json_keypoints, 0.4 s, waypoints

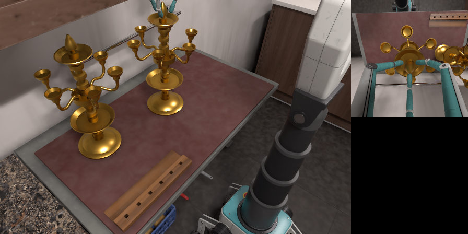R 523 114 428, 0 1 -100, 45 89 1, 42, tips 0 -27 199, 24 13 199, -24 14 199. Base. Camera -116 705 791, 50 -51 -70, -71 -70 1
{"arm": {"points": [522.8, 113.2, 547.5, 508.8, 86.3, 427.4, 536.8, 141.6, 427.7], "thumb": [0.0, -27.2, 199.1], "index": [24.0, 13.2, 199.3], "middle": [-23.5, 14.3, 199.4]}, "base": [0.0, 0.0, 0.000]}

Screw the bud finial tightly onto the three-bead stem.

{"arm": {"points": [522.8, 113.2, 587.5, 508.8, 86.3, 467.3, 536.8, 141.6, 467.7], "thumb": [0.0, -27.3, 199.6], "index": [24.7, 13.0, 199.2], "middle": [-23.9, 14.3, 199.3]}, "base": [0.0, 0.4, 0.000]}
